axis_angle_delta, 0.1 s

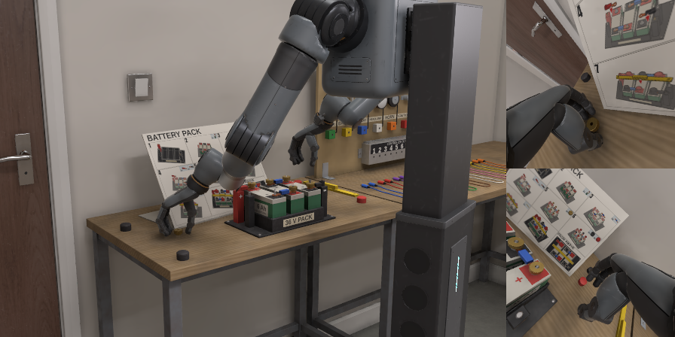R 441 -299 150, -1 0 -100, 100 0 -1, 45, tips 17 16 123, 26 78 124, 6 77 125, -15 77 121. L 562 167 16, 0 0 -100, -82 -57 0, 38, tips 17 -19 124, 26 -74 124, 6 -74 125, -15 -74 121. Base. Camera -563 1270 538, 60 -77 -22, -79 -61 0

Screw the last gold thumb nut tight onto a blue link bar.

right position: 0.1 0.0 0.0; thumb: 0.0 0.0 0.1; index: 0.0 0.1 0.0; middle: 0.0 0.1 0.0; ring: 0.0 0.0 0.0
left position: -0.1 0.1 -0.1; rotation: 0.72 0.31 0.63 0.2; gripper: 3.7; thumb: 0.0 -0.1 0.0; index: 0.0 0.0 0.0; ring: 0.0 0.0 0.0
base: 0.0 0.0 0.0
